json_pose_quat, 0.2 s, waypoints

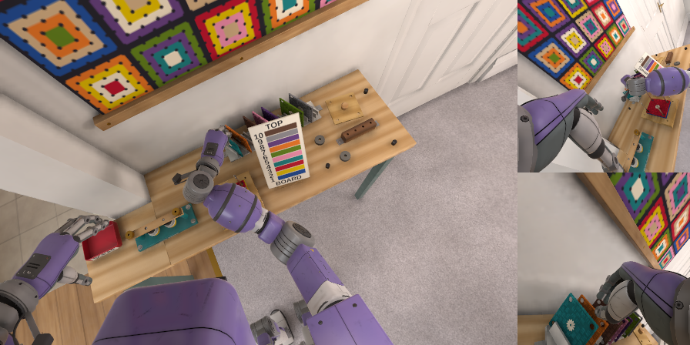R 682 -123 168, 41 -31 -86, 68 -52 51, 11, tips 15 34 124, 24 60 126, 6 60 126, -10 40 66. L 441 198 406, 17 0 -98, -81 58 -14, 96, tips 15 12 123, 21 -106 124, 4 -106 125, -13 -107 122. Base. Camera 229 -174 926, 37 -1 -93, -42 -89 -16
{"right": {"position": [0.682, -0.123, 0.168], "rotation": [0.238, 0.864, 0.427, 0.120], "gripper": 0.011, "thumb": [0.015, 0.034, 0.124], "index": [0.024, 0.060, 0.126], "middle": [0.006, 0.060, 0.126], "ring": [-0.010, 0.040, 0.066]}, "left": {"position": [0.441, 0.198, 0.406], "rotation": [0.077, -0.459, 0.884, -0.040], "gripper": 0.096, "thumb": [0.015, 0.012, 0.123], "index": [0.021, -0.106, 0.124], "middle": [0.004, -0.106, 0.125], "ring": [-0.013, -0.107, 0.122]}, "base": [0.000, 0.000, 0.000]}

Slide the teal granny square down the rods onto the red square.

{"right": {"position": [0.692, -0.126, 0.167], "rotation": [0.190, 0.898, 0.373, 0.136]}, "left": {"position": [0.441, 0.197, 0.406]}}
